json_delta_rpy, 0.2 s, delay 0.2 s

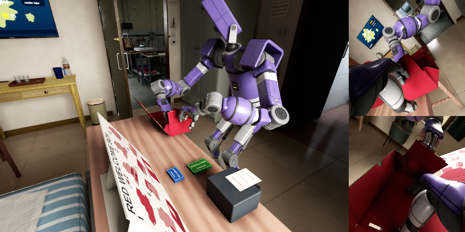R 520 -43 775, 2 2 -100, 8 100 2, 96, tips 16 -8 122, 21 106 124, 4 107 125, -13 107 122. L 495 135 836, 19 -26 -95, -17 94 -29, 55, tips 15 -16 125, 27 -92 126, 7 -80 126, -10 -41 66. Base. Camera 906 817 1254, -41 -81 -43, -89 46 -2

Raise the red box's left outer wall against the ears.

{"right": {"middle": {"middle_x": -0.5, "middle_y": 0.0, "middle_z": -0.9}}, "left": {"position": {"x": 0.0, "y": 5.4, "z": 33.6}, "rotation": {"roll": 5.4, "pitch": 1.2, "yaw": 1.0}, "grip": 0.52, "index": {"index_x": -1.2, "index_y": 6.3, "index_z": 0.3}}}
